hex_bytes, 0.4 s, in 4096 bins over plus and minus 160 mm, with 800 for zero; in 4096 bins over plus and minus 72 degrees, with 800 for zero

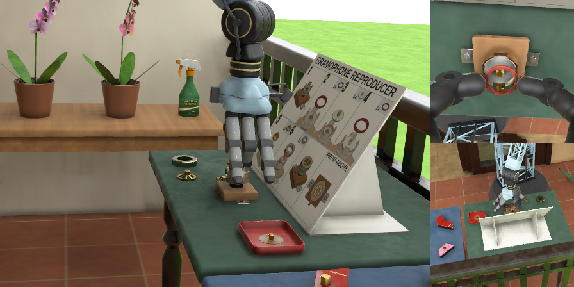R 66 383 1279, -1 100 -1, 21 0 -98, 33, tips 0 -30 158, 30 117 164, 0 26 160, -30 113 166. Camera 453, 1 26 96, 100 -5 0

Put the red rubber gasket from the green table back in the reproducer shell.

8117F48558098027FDCFB800800800800800800800800800800800800
